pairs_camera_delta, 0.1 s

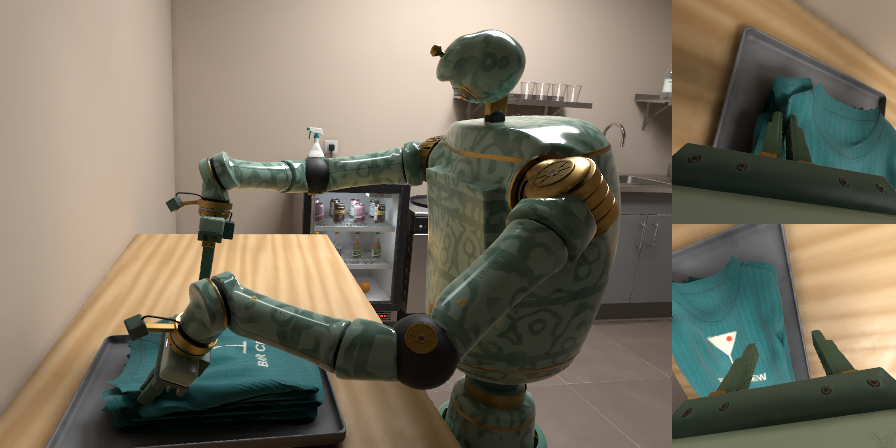R -272 102 1038, -15 99 7, -20 -11 97, 70. L -293 262 775, -61 72 34, -17 -53 83, 7. Base. Camera 523, 5 -97 -24

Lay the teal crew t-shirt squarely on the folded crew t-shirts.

L: position x=+1 y=-14 z=+0 rotation rx=-1.9 ry=+0.0 rz=-0.6 grip=-1 | base forward=+0 left=+0 turn_left=+0.0
